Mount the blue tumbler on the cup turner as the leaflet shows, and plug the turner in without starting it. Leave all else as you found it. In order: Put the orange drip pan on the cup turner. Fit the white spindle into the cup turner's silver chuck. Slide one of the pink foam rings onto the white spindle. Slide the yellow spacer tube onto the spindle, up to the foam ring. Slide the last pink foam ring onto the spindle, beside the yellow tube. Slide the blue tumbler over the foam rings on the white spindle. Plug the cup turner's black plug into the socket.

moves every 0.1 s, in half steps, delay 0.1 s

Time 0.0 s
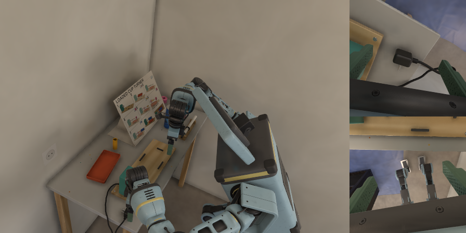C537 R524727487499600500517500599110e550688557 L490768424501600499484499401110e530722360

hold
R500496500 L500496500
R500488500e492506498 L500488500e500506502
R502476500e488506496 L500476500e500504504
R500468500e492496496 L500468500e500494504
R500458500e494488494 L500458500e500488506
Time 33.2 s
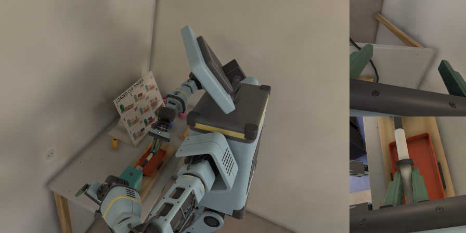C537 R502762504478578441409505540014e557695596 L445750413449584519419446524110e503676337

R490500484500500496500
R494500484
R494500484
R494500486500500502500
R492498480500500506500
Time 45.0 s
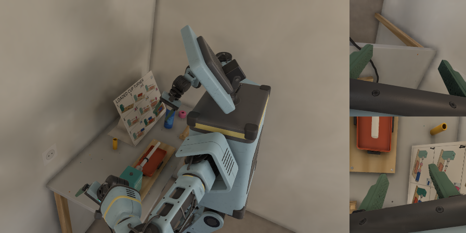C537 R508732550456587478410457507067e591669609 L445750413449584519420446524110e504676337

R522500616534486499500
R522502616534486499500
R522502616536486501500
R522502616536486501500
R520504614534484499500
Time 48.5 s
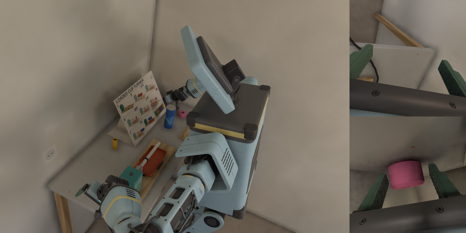C537 R512781658446564555429500430067e591690607 L445750413449584519420446524110e503677337

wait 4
R502498502
hold
hold
hold
R500500500500500500497
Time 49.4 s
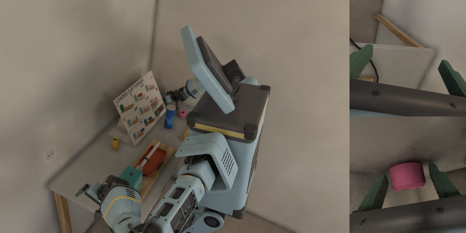C537 R512781659446564555429501430067e591690607 L445750413449584519420446524110e503676337

R500500500500500500496
hold
R500500500500500500497
hold
R500500500500500500497
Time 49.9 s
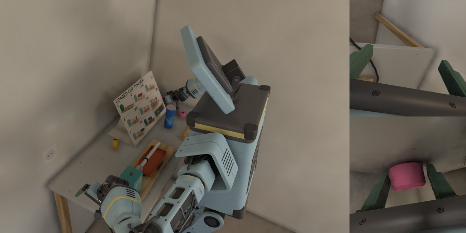C537 R512781659446564555429501430060e591690607 L445750413449584519420446524110e503677337

hold
R500500500500500500497
hold
R500500500500500500497
hold
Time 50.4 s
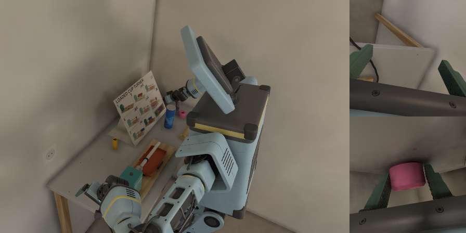C537 R512781659446564555429501430051e591690607 L445750413449584519420446524110e503677337

R500500500500500500497
hold
R500500500500500500497
hold
hold
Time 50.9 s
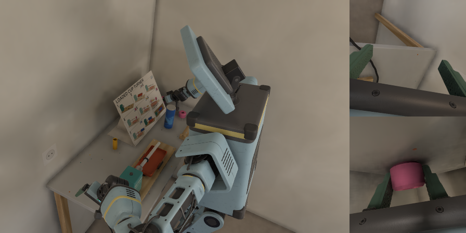C537 R512781659446564555429501430047e591690607 L445750413449584519420446524110e503676337

R500500500500500500497
hold
hold
R500500500500500500497
hold
R500490500
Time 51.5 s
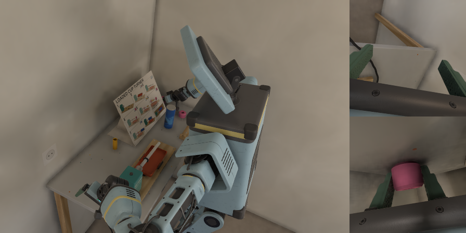C537 R512781659446564555429501430042e591690607 L445750413449584519420446524110e503677337

R500474500500500500497
R504452500494504500500
R512430500486508498500
R520420498480512496500
R532424495476514494497
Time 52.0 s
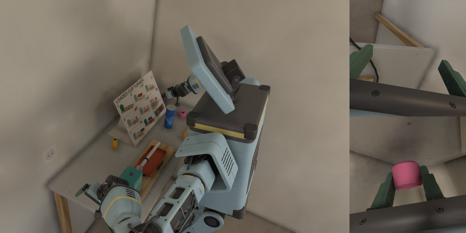C537 R514768659449568552426496433040e597679609 L445750413449584519420446524110e504676337

R540430491474514495496
R539432473470516495508
R535434449468518493508e570498489
R528438427468518493500e562508489
R522448416468518493500
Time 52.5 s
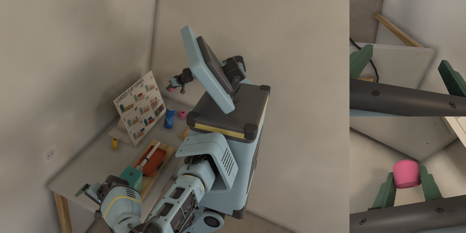C537 R522751652458581541417485446037e611673608 L445750413449584519420446524110e504676337

R510456408468518493500
R504462404468518493500
R500466402468518493500
R500470400468518493500
R496472400468518493500
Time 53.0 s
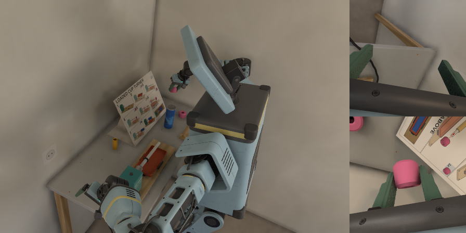C537 R525739624469593518408476468037e617672606 L445750413449584519420446524110e503676337

R494474398468520493500
R492476398468520493500
R492478396468518493500
R492478396468518493500
R492480396468518495500
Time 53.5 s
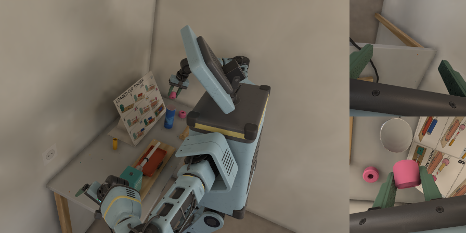C537 R524732599475597497404475490037e613670607 L445750413449584519420446524110e503676337

R490480396468518495500e474484505
R490482396468518493500
R488482396468518493500
R490486396468518495500
R490490396468518495500
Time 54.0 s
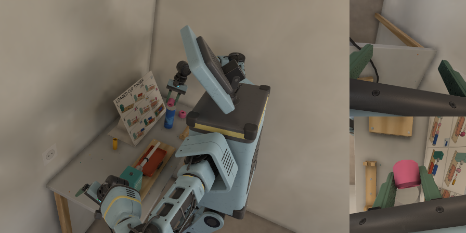C537 R521727571478594472403482513037e606667608 L445750413449584519420446524110e503677337

R490494396468518495500
R488512400468518495500e460498501
R488530408468516495500e458504501
R486552420470516495500
R485568436474514497500
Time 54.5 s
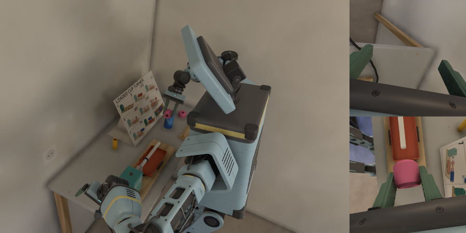C537 R517730541476582447406495535037e592668609 L445750413449584519420446524110e503677337

R487548462484510498500
hold
R500504500
hold
R500506500
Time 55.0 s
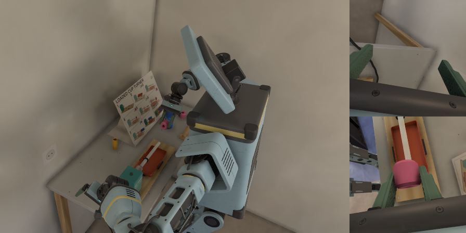C537 R515738534474577441409500541037e588671609 L445750413449584519420446524110e504676337

R500538502
R502576504
R502596504498500502500e476534496
R502594502e472534495
R496568486e466526493
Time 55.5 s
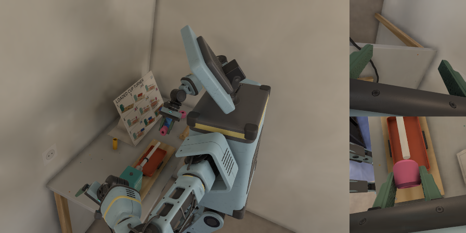C537 R515755535474576440409500540037e583678608 L445750413449584519419446524110e503677337

R489536472e460516491
R490512478e472504493
Re490502498
hold
R502502500
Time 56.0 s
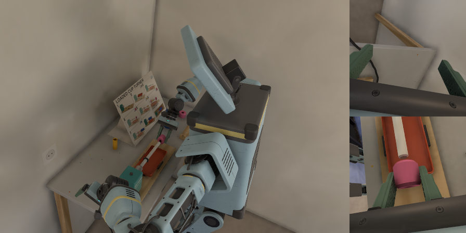C537 R513762531473576441409500541037e578680607 L445750413449584519419446524110e503677337

hold
hold
R498498494
R498498488
R496498486
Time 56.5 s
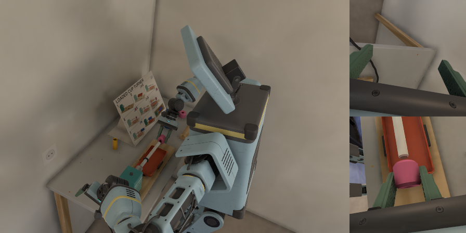C537 R513762530473576441409500541037e576680607 L445750413449584519420446524110e503676337

R496498488
R496498490
R496500492
R496500492
R496500492
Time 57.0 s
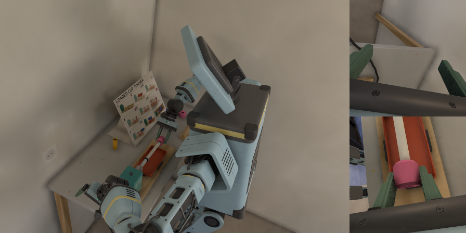C537 R512761527474576441409500541037e574681606 L445750413449584519420446524110e503676337

R496500488498500500508
R496500486498500500508
R496498486498500502508
R496498486498500502508
R498500496500500500508
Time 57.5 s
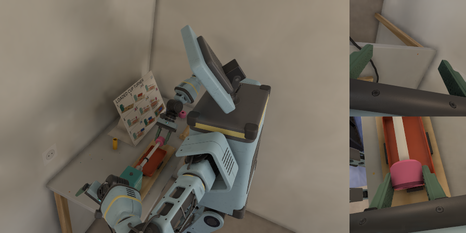C537 R511761525473576440409500541045e572681605 L445750413449584519420446524110e504676337

R500500502500500500508
R500500502500500500508
R500500502500500500508
R500500500500500500508
hold
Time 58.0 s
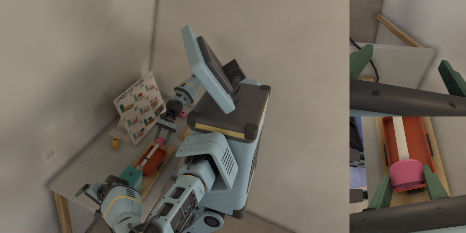C537 R511761525473576440409500541048e572681605 L445750413449584519420446524110e503676337

R500500500500500500508
R500500498
R492500478e472496491
R481500452
R473498441500500500508
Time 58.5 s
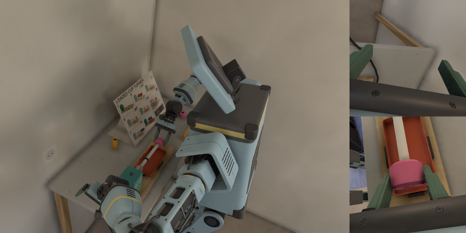C537 R510761521473576440409500541048e570681605 L445750413449584519420446524110e503676337

R473498439
R475498441
R475498443
R475498443
R475500443
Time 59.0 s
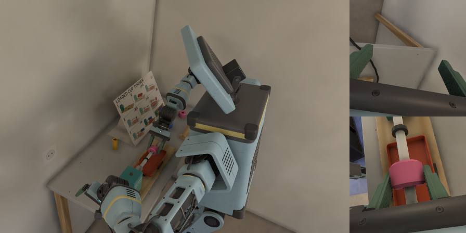C537 R502761504473576440409500541048e553687596 L445750413449584519420446524110e503676337

R479500450
R483498462
R489498472
R492498478
R494500488
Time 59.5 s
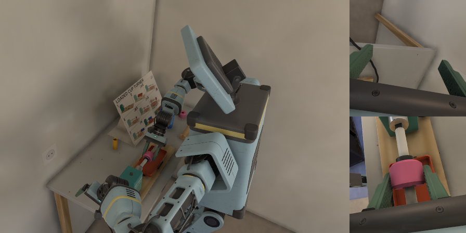C537 R498761494473576441409500541048e545692590 L445750413449584519420446524110e503676337

hold
hold
hold
R498498494498500500517
hold
R500500498500500500500
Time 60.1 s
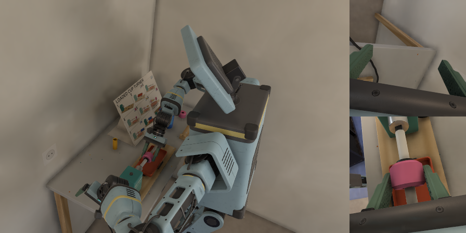C537 R497761493473576440409500541057e545691590 L445750413449584519420446524110e503676337

hold
hold
hold
hold
R502480508
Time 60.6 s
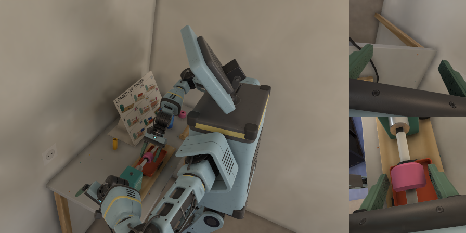C537 R497761493473576440409500541065e545692590 L445750413449584519420446524110e503676337

R504458516e506460516
R504442522506496502500
R503438526512494502500
R493454526522490502500
R483476524530486501500
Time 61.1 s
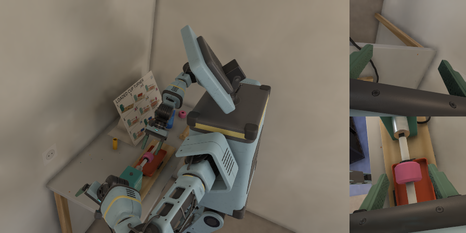C537 R498748498474579444408496538065e545677593 L445750413449584519420446524110e503676337

R474494523532484501500
R470502521532484501500
R468504523532486503500
R466504523532486503500
R466506521534484503500
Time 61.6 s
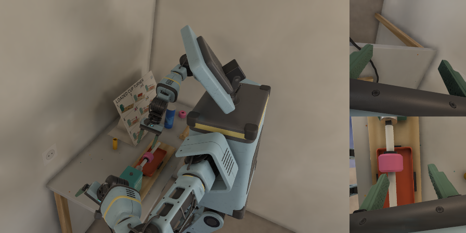C537 R491747504479591465404487524065e538669586 L445750413449584519420446524110e503676337

R466506521534484503500e463468455
R466506521532486503500e467470455
R466506523532486503500
R466506521532484503500
R466506521532484503500
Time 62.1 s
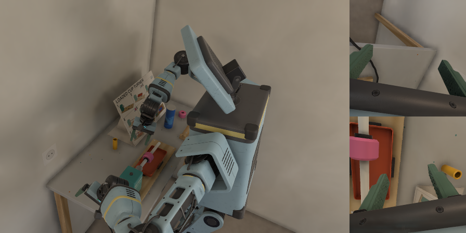C537 R481749511479598494402480502065e527661572 L445750413449584519420446524110e503676337

R464504521532486503500
R464502521534486503500
R464502521534484503500
R464502521532484503500
R466504521532486503500
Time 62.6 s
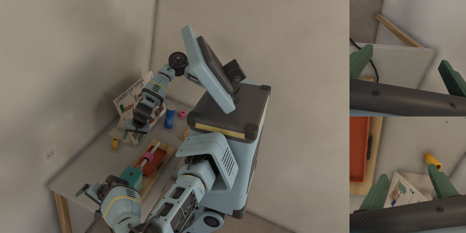C537 R473750516477595518404480483065e521659562 L445750413449584519420446524110e503676337

R464502519532486503500
R464502519532484503500e481496446
R464500519532484503500e483500448
R464498517532484503500e485514460
R464498517532484503500e487528468
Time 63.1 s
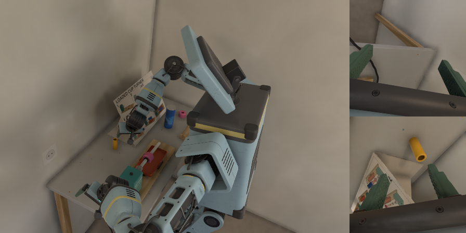C537 R462750522469584545408486462065e515660547 L445750413449584519420446524110e503676337

R462498517534486503500e489534472
R462496515532486503500e491536474
R468512509530486501500e492546476
R474524507526488503500e494550476
R488522504514492502500e496534486
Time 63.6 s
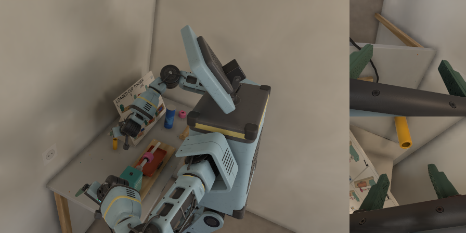C537 R453751526461567563415499448065e512671540 L445750413449584519419446524110e503677337

Re500510496
R500500500500500502500
hold
R500500500500500500500
R498504502500500500484
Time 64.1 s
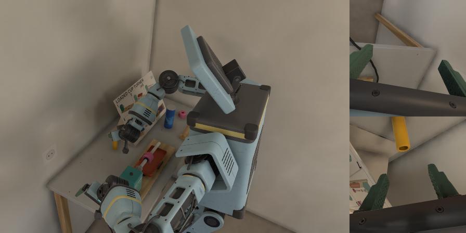C537 R452753526459564564416500446065e512672539 L445750413449584519420446524110e504676337

R492534510e504546512
R486566520e510586522
R489576524e514594518
R490568518e514574504
R494554508e510550492
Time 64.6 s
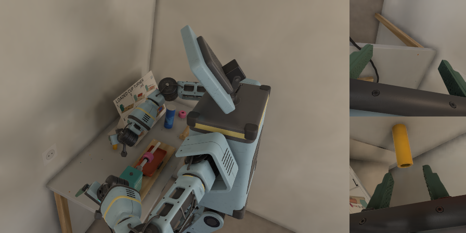C537 R449766530459564565416500446049e515690542 L445750413449584519419446524110e503676337

R498542500e508538492
R500522500e506524498
hold
hold
hold
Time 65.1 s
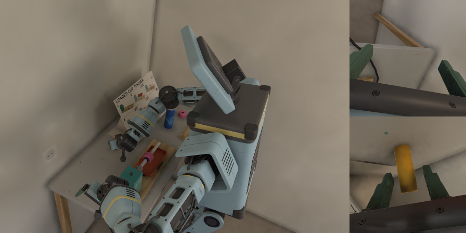C537 R448773531459564565416500446049e516695541 L445750413449584519420446524110e504676337

hold
hold
R500500500500500500497
hold
R500500500500500500497
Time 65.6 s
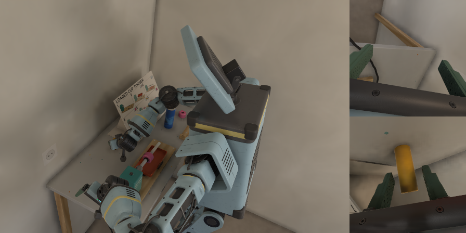C537 R449773531459564565416500446046e516695541 L445750413449584519420446524110e503676337

hold
R500500500500500500497
hold
R500500500500500500497
hold
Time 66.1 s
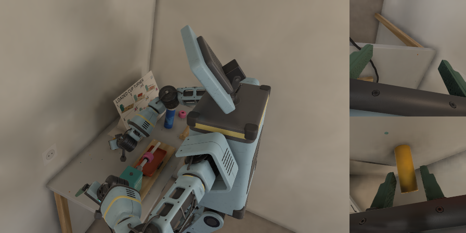C537 R449773531459564565416500446038e516695541 L445750413449584519420446524110e503676337

R500500500500500500497
hold
R500500500500500500497
hold
R500500500500500500497
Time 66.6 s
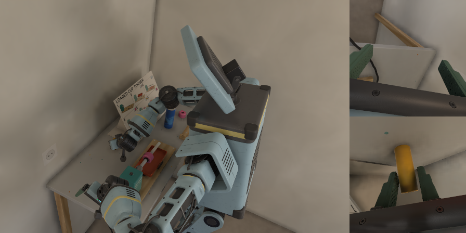C537 R449773531459564565416500446032e516695541 L445750413449584519420446524110e503676337

hold
R500500500500500500497
hold
R500500500500500500497
hold
R500500500500500500497
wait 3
R500482500
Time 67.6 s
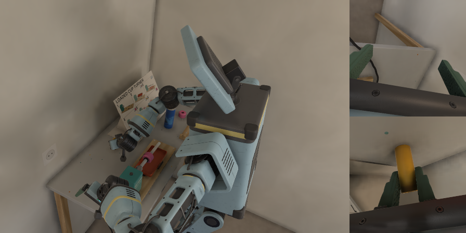C537 R449773531459564565416500446025e516695541 L445750413449584519420446524110e503676337

R502464500498500500500
R508448498488506498500
R520448496478512496500
R536458493472514497500
R550474489468516497500
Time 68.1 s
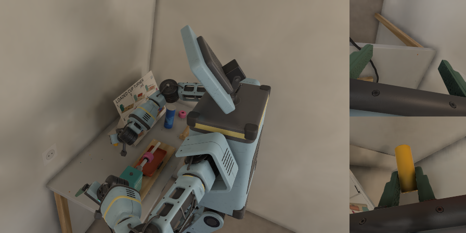C537 R452762530463572559413495451025e517687551 L445750413449584519420446524110e504676337

R558486489466516497500
R560492493466516497500e525490563
R562494497466518497500e529492563
R560492501466518497500
R558492505466516497500
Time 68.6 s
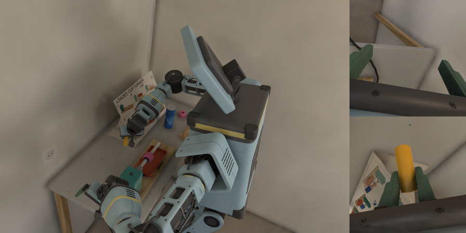C537 R466759528471587541407485466025e522685565 L445750413449584519420446524110e504676337

R558490509466516497500
R556486513466516497500
R554484515468516497500
R554484517466516495500
R552484517466516495500
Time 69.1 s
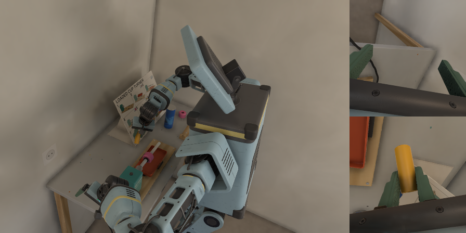C537 R483755530478597512403479489025e540686587 L445750413449584519420446524110e504676337

R550482521466516497500
R548480521466516497500
R548480521466516497500
R546478521466516497500
R548478521466516497500
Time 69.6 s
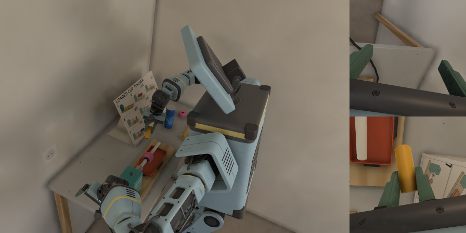C537 R496750535480597486402481508025e558686599 L445750413449584519420446524110e504676337

R548478521468516497500
R548476521466516497500
R546474521466516497500
R546474521466516497500
R544474517466514497500
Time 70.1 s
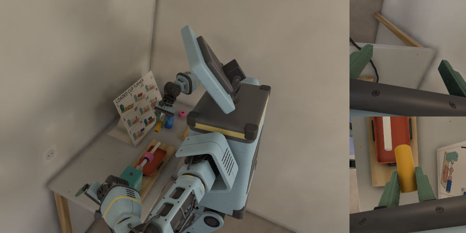C537 R510743541477587457405490530025e588684608 L445750413449584519420446524110e504676337

R538484503470514497500
R528494491474512497500
R516500490484506498500
hold
R500500500
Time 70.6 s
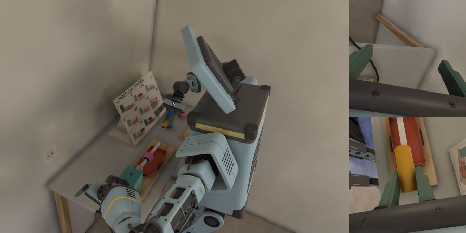C537 R518740541474577441409500540025e600683608 L445750413449584519420446524110e504676337

hold
hold
hold
R500502498
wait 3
R502538500
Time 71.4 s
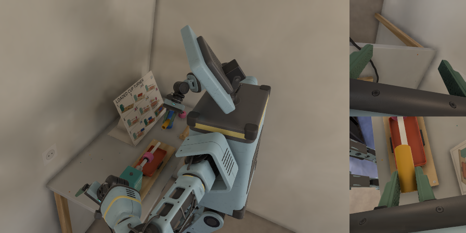C537 R518741541474577441408500540025e599683608 L445750413449584519420446524110e503676337

R504578500498502500500e488520496
R506594498
R502584496
R496558482498500500500
R487526472
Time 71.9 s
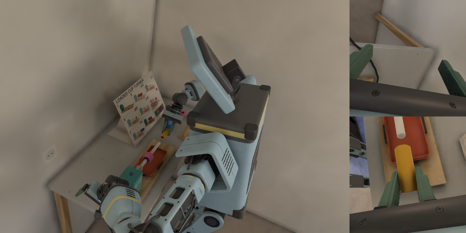C537 R518761539474576440409500541025e595691607 L445750413449584519420446524110e503676337

R492508478
hold
hold
hold
hold
R496500494
